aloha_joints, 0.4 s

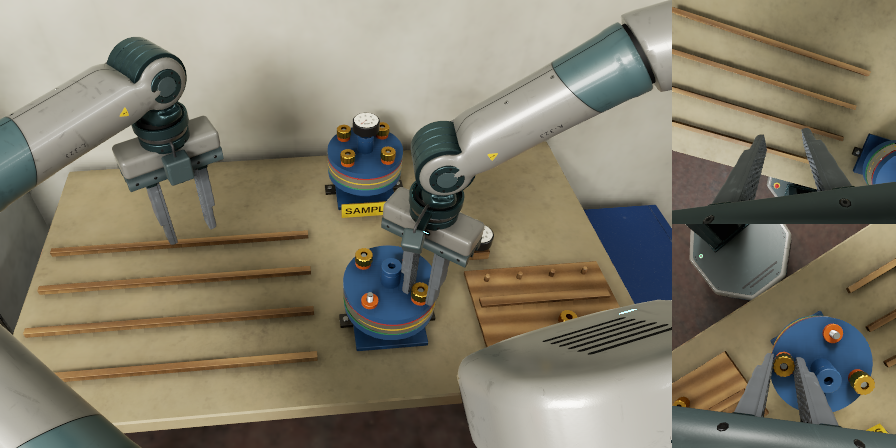R joints 133 13 -127 119 -58 53 125, 470 -35 981, 0 0 -100, 70 72 0, 29. L joints 115 49 -100 101 -72 96 -107, 585 298 1062, 0 0 -100, 36 -93 0, 50. Torso joints 640. Camera -33 176 1688, 68 -11 -73, -17 -99 -1
[2.009, 0.850, -1.745, 1.766, -1.260, 1.668, -1.872, 0.39, 2.317, 0.225, -2.213, 2.071, -1.009, 0.926, 2.181, 0.22, 0.640]

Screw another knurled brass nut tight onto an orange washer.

[2.009, 0.850, -1.745, 1.766, -1.260, 1.668, -1.871, 0.39, 2.324, 0.220, -2.221, 2.071, -1.001, 0.920, 2.224, 0.11, 0.640]
